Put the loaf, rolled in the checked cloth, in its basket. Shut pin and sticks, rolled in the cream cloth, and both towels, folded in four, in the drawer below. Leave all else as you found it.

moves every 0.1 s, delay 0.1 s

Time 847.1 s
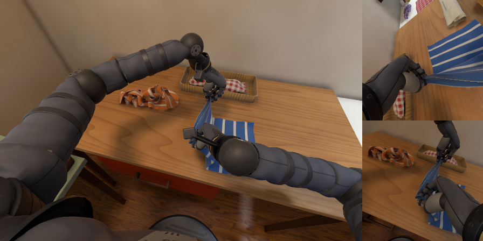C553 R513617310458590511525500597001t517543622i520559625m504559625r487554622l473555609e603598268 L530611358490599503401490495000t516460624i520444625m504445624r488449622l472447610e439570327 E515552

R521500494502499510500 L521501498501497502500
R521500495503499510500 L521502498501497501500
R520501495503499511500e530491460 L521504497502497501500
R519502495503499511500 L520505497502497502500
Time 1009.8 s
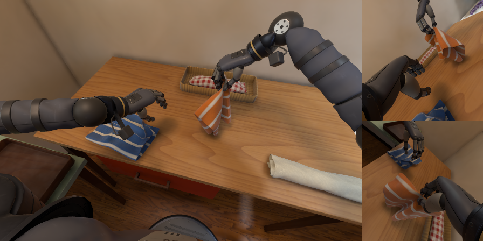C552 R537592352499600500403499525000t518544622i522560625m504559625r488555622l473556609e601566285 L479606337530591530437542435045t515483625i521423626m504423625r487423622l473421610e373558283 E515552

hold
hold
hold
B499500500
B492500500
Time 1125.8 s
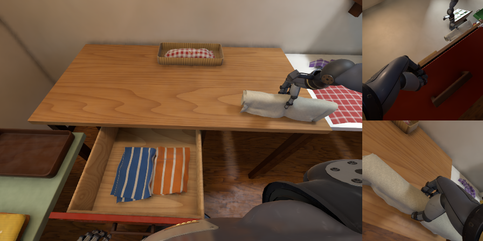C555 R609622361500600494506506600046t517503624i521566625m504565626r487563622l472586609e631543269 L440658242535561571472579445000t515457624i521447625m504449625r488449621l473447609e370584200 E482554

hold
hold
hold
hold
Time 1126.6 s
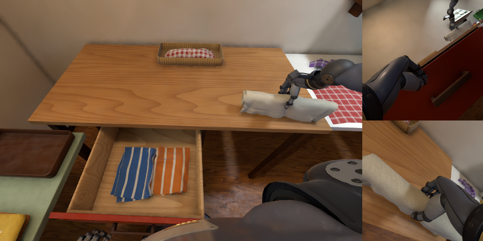C555 R609622361500600494506506600046t517503624i521566625m504565626r487563622l472586609e631543269 L440658242535561571472579445000t515457624i521447625m504449625r488449621l473447609e370584200 E482554

R494489499499499500500
R489482498499498500500
R485477497499498500500e501501496
R483476496499498499500
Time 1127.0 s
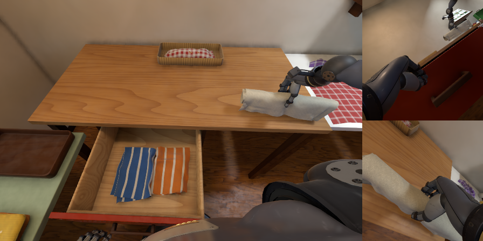C555 R606619361499600493504507600046t517503624i521566625m504565626r487563622l472586609e631542269 L440658242535561571472579445000t515457624i521447625m504449625r488449621l473447609e370584200 E482554

R482478496
R480483495499498500500
R478488495
R477492494498499500500
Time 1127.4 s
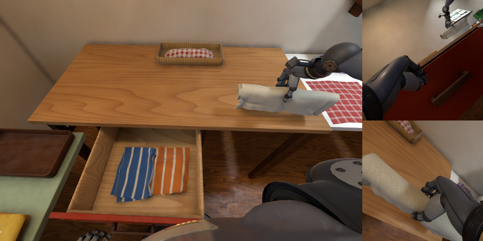C555 R599610359501600492502508600046t517503624i521566625m504565626r487563622l472586609e632542268 L440658242535561571472579445000t515457624i521447625m504449625r488449621l473447609e370584200 E482554

R476493493498499500500
R475494492
R474495490499499500500
R473495489
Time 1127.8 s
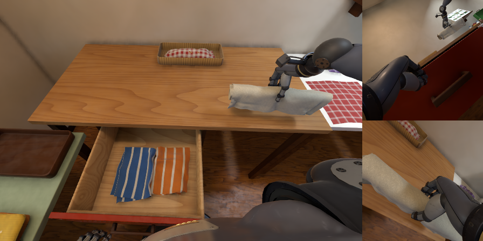C555 R589607356500600490500510600046t517503624i521566625m504565626r487563622l472586609e632544269 L440658242535561571472579445000t515457624i521447625m504449625r488449621l473447609e370584200 E482554

R472496489499499500500
R471496489
R471497489499499501500
R471497488
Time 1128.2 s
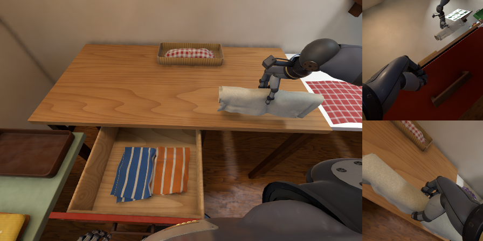C555 R577606352501599489499511599046t517503624i521566625m504565626r487563622l472586609e631546273 L440658242535561571472579445000t515457624i521447625m504449625r488449621l473447609e370584200 E482554

R472497488499499500500
R472498489
R472498489498499500500
R473499489
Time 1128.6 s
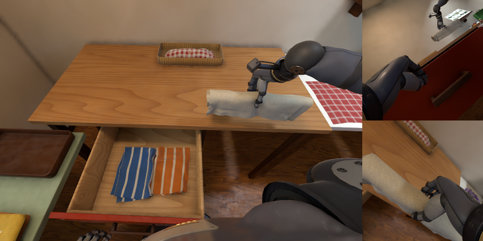C555 R565605347500599489498511599046t518503624i521566625m504565626r487563622l472586609e629551278 L440658242535561571472579445000t515457624i521447625m504449625r488449621l473447609e370584200 E482554

R474499489
R473499489499500500500
R473499489
R473500489498499500500
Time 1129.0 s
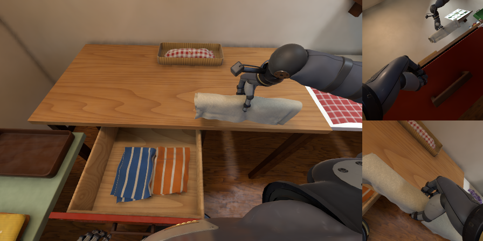C555 R554605343500599487498513599046t517503624i521566625m504565626r487563622l472586609e626559286 L440658242535561571472579445000t515457624i521447625m504449625r488449621l473447609e370584200 E482554

R474500489
R474499489
R474500489499500500500
R473500488498499500500
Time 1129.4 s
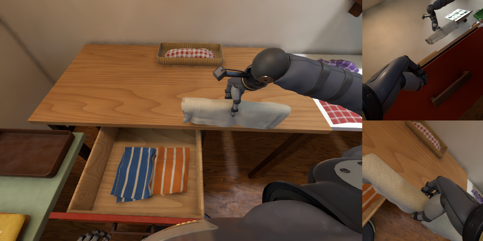C555 R543606338500599486497514599046t517503624i521566625m504565626r487563622l472586609e619566295 L440658242535561571472579445000t515457624i521447625m504449625r488449621l473447609e370584200 E482554

R473500488
R473500489e475512523
R473500489499500500500
R474500489
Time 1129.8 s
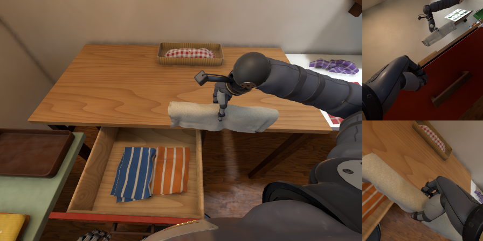C555 R531606333501599484496516599046t517504624i521566625m504565626r487563622l472586609e610573304 L440658242535561571472579445000t515457624i521447625m504449625r488449621l473447609e370584200 E482554

R474501489498500500500e473507520
R473501489e473500521
R475500490e475497519
R484499493499499500500e484497512
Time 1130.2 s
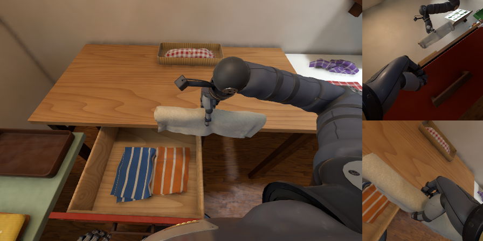C555 R520607328501598482496518598046t517504624i521566625m504565626r487563622l472586609e599576313 L440658242535561571472579445000t515457624i521447625m504449625r488449621l473447609e370584200 E482554

R495499497e495498504
Re500499500
hold
hold
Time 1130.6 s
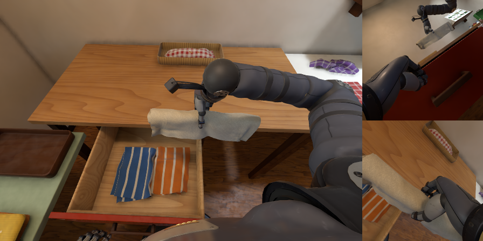C555 R516607327501598482496518598046t517504624i521566625m504565626r487563622l472586609e595575316 L440658242535561571472579445000t515457624i521447625m504449625r488449621l473447609e370584200 E482554

R488500496e489493509
R477501491499500500500e477489516
R471502488e470487519
R472502488498500500500e471483518
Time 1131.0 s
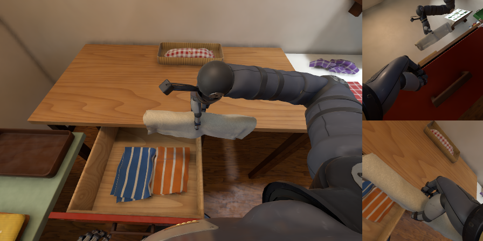C555 R511607325501598481496519598046t517504624i521566625m504565626r487563622l472586609e590573319 L440658242535561571472579445000t515457624i521447625m504449625r488449621l473447609e370584200 E482554

R473503489e472480517
R474503489e471480515
R473503489499499500500e470483513
R473503489498499500500e468487510
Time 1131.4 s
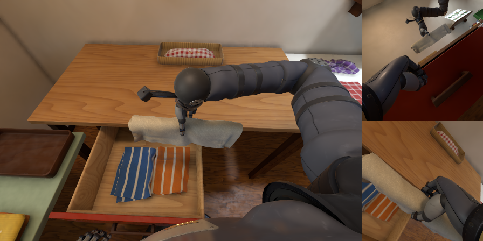C555 R500609320501598480496520598046t517504624i521566625m504565626r487563622l472586609e578566327 L440658242535561571472579445000t515457624i521447625m504449625r488449621l473447609e370584200 E482554

R473504490e470488509
R474505490498500500500e468493506
R475505490e470495505
R476506491e472492504
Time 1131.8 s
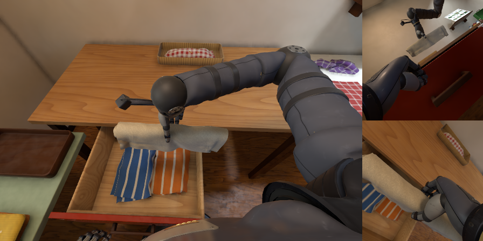C555 R488611316502597477495523597046t517504624i521566625m504565626r487563622l472586609e565561330 L440658242535561571472579445000t515457624i521447625m504449625r488449621l473447609e370584200 E482554

R476506493499499500500e474493503
R476507493498499500500
R475509493
R474512493
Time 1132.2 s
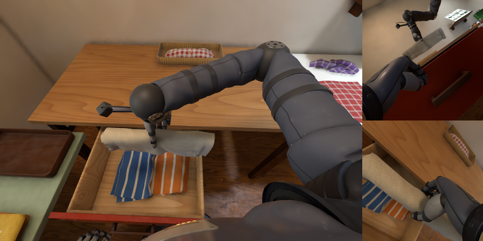C555 R478614312502597476494524597046t517504624i521566625m504565626r487563622l472586609e553560332 L440658242535561571472579445000t515457624i521447625m504449625r488449621l473447609e370584200 E482554

R474515493499500500500
R475518493498500500500
R477519494
R481520496
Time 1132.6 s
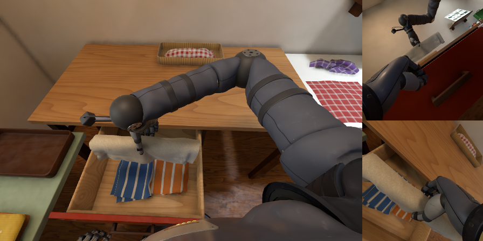C555 R467621309502596474494526596046t518504624i521566625m504565626r487563622l472586609e541565330 L440658242535561571472579445000t515457624i521447625m504449625r488449621l473447609e370584200 E482554

R486521497499499501500 Lt500497499
R491522498e492510496
R495523500499500500500
R497524500e498518495
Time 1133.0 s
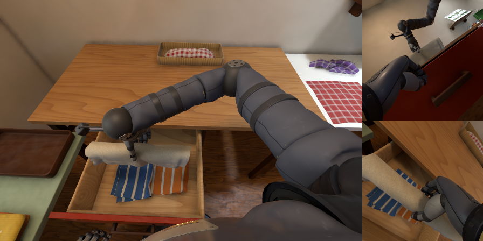C555 R460631308502596472493528596046t517504624i521566625m504565626r487563622l472586609e535570328 L440658242535561571472579445000t514457624i521447625m504449625r488449621l473447609e370584200 E482554

R497527500499500500500
R497528500
R498528500
R499528500
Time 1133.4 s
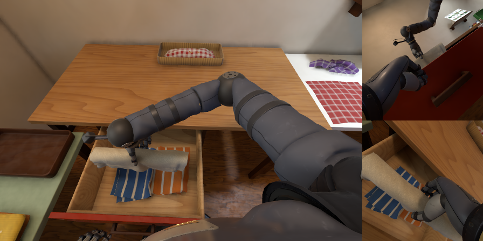C555 R459642308503596471494529596046t517504624i521566625m504565626r487563622l472586609e534578326 L440658242535561571472579445000t514457624i521447625m504449625r488449621l473447609e370584200 E482554

R500529500499500500500
R500528500e500512495
R500526499499500500500e499510495
R500523499499500500500e499510495
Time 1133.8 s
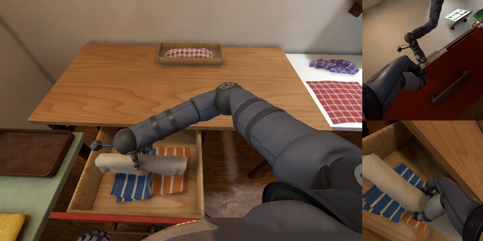C555 R459655308503596471494530595046t517504624i521566625m504565626r487563622l472586609e534584323 L440658242535561571472579445000t514457624i521447625m504449625r488449621l473447609e370584200 E482554

R501518499499500500500e500509496 Lt501497499
R501512499e500506497
R500505500
hold
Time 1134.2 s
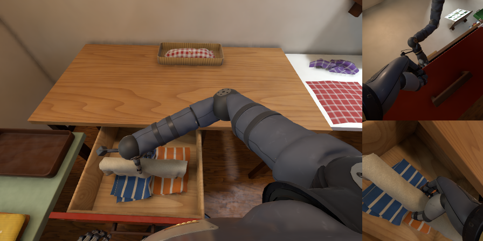C555 R459664307503595469494531595046t517504624i521566625m504565626r487563622l472586609e534588321 L440658242535561571472579445000t515457624i521447625m504449625r488449621l473447609e370584200 E482554

hold
hold
hold
hold
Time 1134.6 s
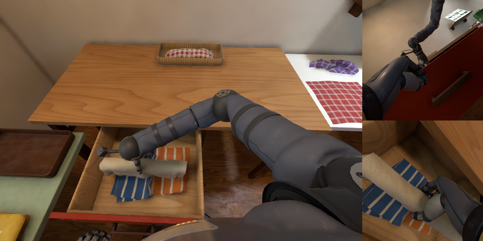C555 R459664307503595470494531595046t517504624i521566625m504565626r487563622l472586609e534588321 L440658242535561571472579445000t515457624i521447625m504449625r488449621l473447609e370584200 E482554

hold
hold
hold
hold
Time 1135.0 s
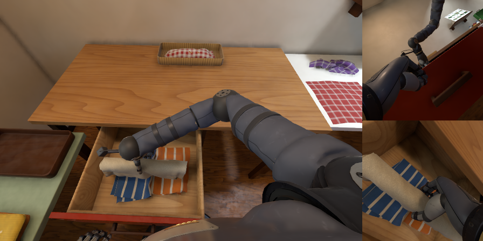C555 R459664307503595470494531595046t517504624i521566625m504565626r487563622l472586609e534588321 L440658242535561571472579445000t515457624i521447625m504449625r488449621l473447609e370584200 E482554

hold
hold
hold
hold
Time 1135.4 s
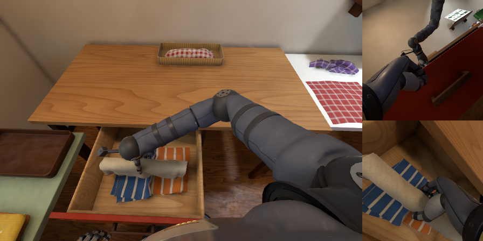C555 R459664307503595470494531595046t517504624i521566625m504565626r487563622l472586609e534588321 L440658242535561571472579445000t515457624i521447625m504449625r488449621l473447609e370584200 E482554

hold
hold
hold
Ri500484496
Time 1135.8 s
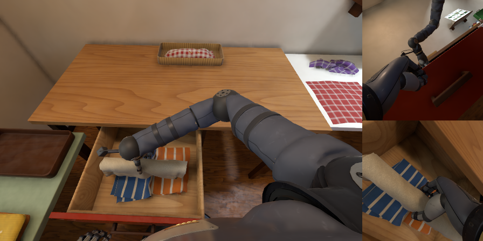C555 R459664307503595470494531595046t517504624i521566625m504565626r487563622l472586609e534588321 L440658242535561571472579445000t515457624i521447625m504449625r488449621l473447609e370584200 E482554

hold
Ri499484495
Rm501490497
hold
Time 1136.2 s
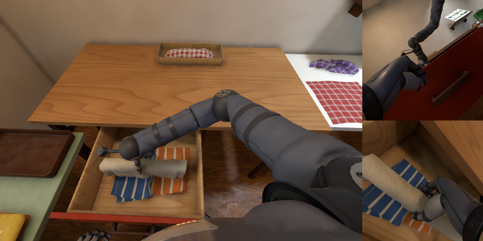C555 R459664307503595470494531595046t517504624i521566626m504565626r487563622l472586609e534588321 L440658242535561571472579445000t515457624i521447625m504449625r488449621l473447609e370584200 E482554

hold
Ri500484495
hold
hold
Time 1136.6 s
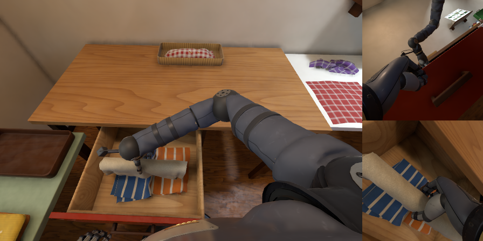C555 R459664307503595470494531595046t517504624i521565626m504564626r487563622l472586609e534588321 L440658242535561571472579445000t515457624i521447625m504449625r488449621l473447609e370584200 E482554

hold
hold
Rm500490496
hold
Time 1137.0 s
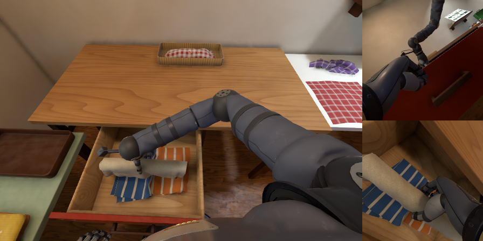C555 R459664307503595470494531595046t518503624i521565626m504564626r487563622l472586609e534588321 L440658242535561571472579445000t515457624i521447625m504449625r488449621l473447609e370584200 E482554

hold
hold
hold
hold
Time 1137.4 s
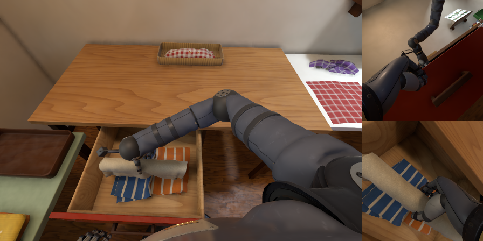C555 R459664307503595470494531595046t517503624i521565626m504564626r487563622l472586609e534588321 L440658242535561571472579445000t515457624i521447625m504449625r488449621l473447609e370584200 E482554

hold
hold
hold
R500501500
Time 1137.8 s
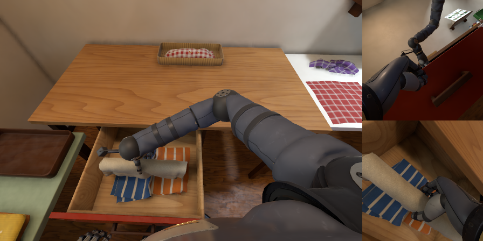C555 R459664307503595470494531595046t518503624i521565626m504564626r487563622l472586609e534588321 L440658242535561571472579445000t515457624i521447625m504449625r488449621l473447609e370584200 E482554

R500504500
R501507499499500500500
R501509499 Lt501496499
R501510499
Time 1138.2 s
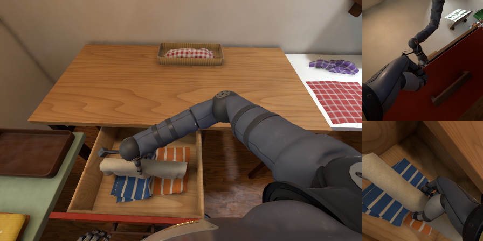C555 R459666307503595469494531595046t518503624i521565626m504564626r487563622l472586609e534589321 L440658242535561571472579445000t515457624i521447625m504449625r488449621l473447609e370584200 E482554

R501510499500500501500
R501510498 Lt501497499
R501510498
R500510497
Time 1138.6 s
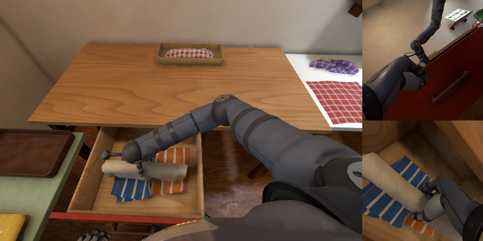C555 R459671307502595469494531595046t518503624i521565626m504564626r487563622l472586609e534592319 L440658242535561571472579445000t515457624i521447625m504449625r488449621l473447609e370584200 E482554

R501509497
R501509495
R501509495e497503498
R500509493
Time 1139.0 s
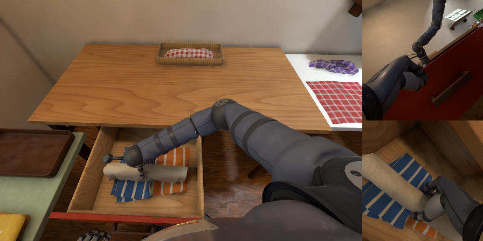C555 R459675305502595469494531595046t518503624i521565626m504564626r487563622l472586609e534595318 L440658242535561571472579445000t515457624i521447625m504449625r488449621l473447609e370584200 E482554

R500508492
R500507491
R501507491
R500506491
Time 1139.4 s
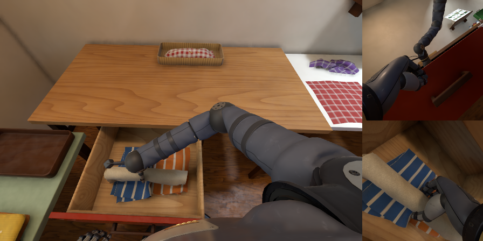C555 R459679302502595469494531595046t518503624i521565626m504564626r487563622l472586609e532597316 L440658242535561571472579445000t515457624i521447625m504449625r488449621l473447609e370584200 E482554

R500506491
R500506490499500500500
R500505490
R500504490499500500500
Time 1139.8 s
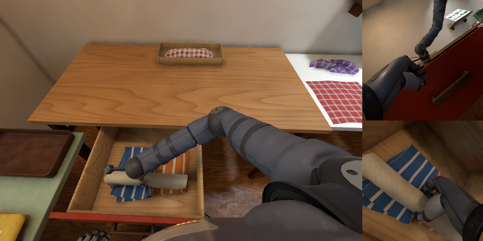C555 R459682298502595468493532595046t518503624i521565626m504564626r487563622l472586609e532599314 L440658242535561571472579445000t515457624i521447625m504449625r488449621l473447609e370584200 E482554

R500505489
R500505489
R500504489499500500500
R500504490e496502497
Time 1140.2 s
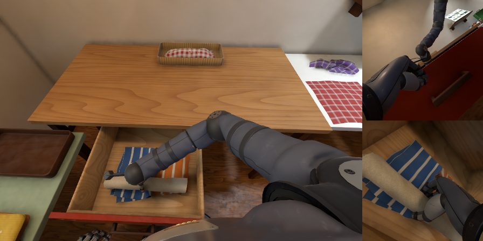C555 R459685294502595468493532594046t518503624i521565626m504564626r487563622l472586609e531602312 L440658242535561571472579445000t515457624i521447625m504449625r488449621l473447609e370584200 E482554

R500504489e496502497
R500503489499500500500e496503496
R500503488
R500503489499500500500
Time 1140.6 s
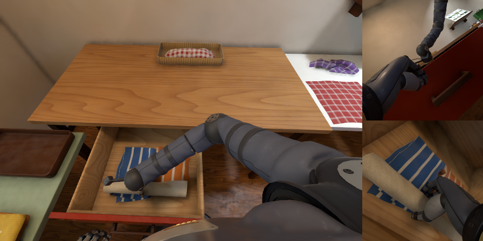C555 R459687289502594467494533594046t518503624i521565626m504564626r487563622l472586609e529603311 L440658242535561571472579445000t515457624i521447625m504449625r488449621l473447609e370584200 E482554

R500503489
R500504489
R500504489499500500500
R500504490
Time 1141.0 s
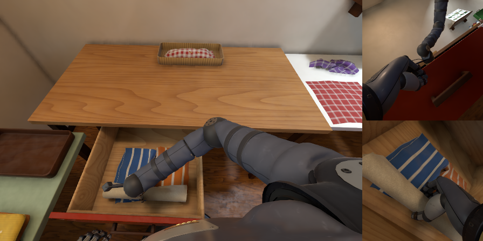C555 R459689284502594466493534594046t517503624i521565626m504564626r487563622l472586609e528605308 L440658242535561571472579445000t515457624i521447625m504449625r488449621l473447609e370584200 E482554

R500504491
R500504493
R500503496
R500501498
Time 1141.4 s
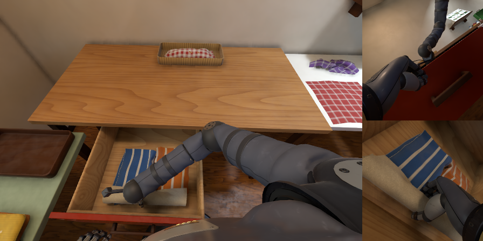C555 R459691280502594465494535594046t517503624i521565626m504564626r487563622l472586609e527607306 L440658242535561571472579445000t515457624i521447625m504449625r488449621l473447609e370584200 E482554

hold
hold
hold
hold
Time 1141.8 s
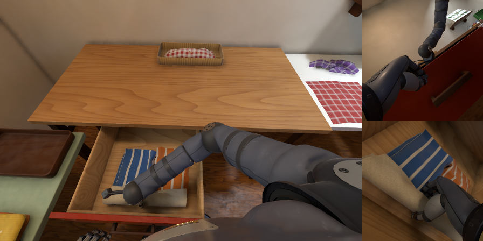C555 R459691280502594465494535594046t518503624i521565626m504564626r487562622l472586609e527607306 L440658242535561571472579445000t515457624i521447625m504449625r488449621l473447609e370584200 E482554

hold
hold
hold
hold
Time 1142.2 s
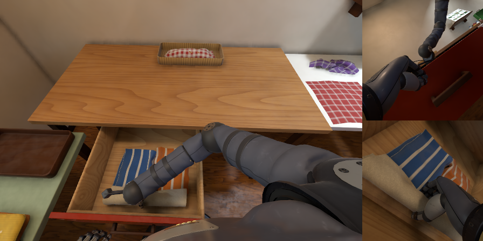C555 R459691280502594465494535594046t517503624i521565626m504564626r487562622l472586609e527607306 L440658242535561571472579445000t515457624i521447625m504449625r488449621l473447609e370584200 E482554

hold
hold
hold
hold
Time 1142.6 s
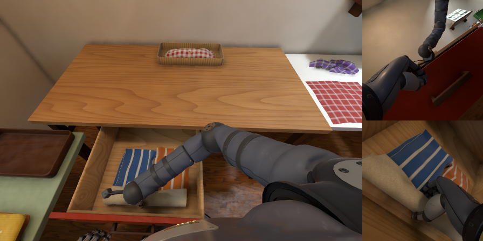C555 R459691280502594465494535594046t517503624i521565626m504564626r487562622l472586609e527607306 L440658242535561571472579445000t515457624i521447625m504449625r488449621l473447609e370584200 E482554

R500501500
R500503500l501499500
Rt499527498i499491497m500496498r501500499l500498500
R501500499t498518499i500504499m500507499r501505499l500497500
R501500498t498510500i500514500m500516500r501518499l500499500
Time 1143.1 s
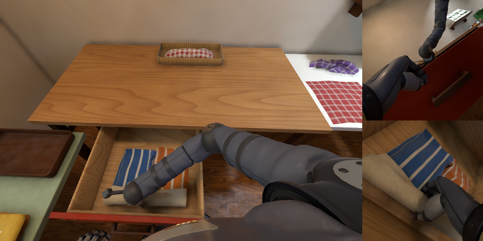C555 R459692280502594465494535594046t517503624i521565626m504564626r487563622l472585610e527608305 L440658242535561571472579445000t515457624i521447625m504449625r488449621l473447609e370584200 E482554

Rt498510500i500512500m500513500l500498500
R500500498t498502500i500514499m500515499r500517499l500503500
R500499497t499502500i500506499m500510499r500506500l500501500
R500499497t499495500i500506500m501513499r500505500l500505500
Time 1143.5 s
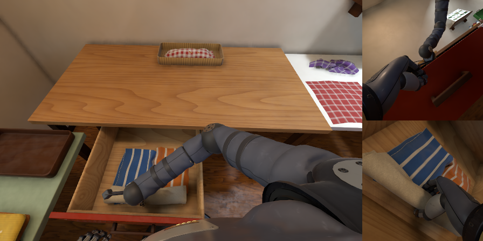C555 R459692279502594465494535594051t515513624i521581626m504579625r488582621l472583610e527608305 L440658242535561571472579445000t515457624i521447625m504449625r488449621l473447609e370584200 E482554

R500499498t500496500i500501501r500501500l501503500
R500498498t500492500i500504501m500511500r500504500l501505499
R500498498t501494500i500502500m500509500
R500498499t501495499e503505497
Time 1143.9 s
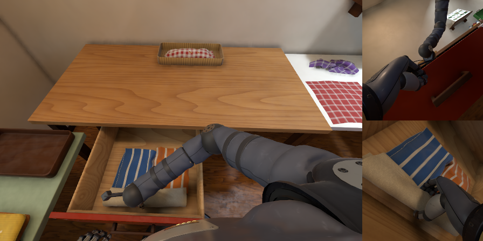C555 R459691278502594465494535594065t515507625i521586626m504589624r488587621l473589609e527608305 L440658242535561571472579445000t515457624i521447625m504449625r488449621l473447609e370584200 E482554

R500499499t500501500i500501500m500503501r500498500l500498500e505507495 Lt500497499
R501498499t500512500i500497500m500495501r500496500l500497500e504505497
R500497499t501522499i500491500m500491500
R500495499t501527497i499488500m500490500
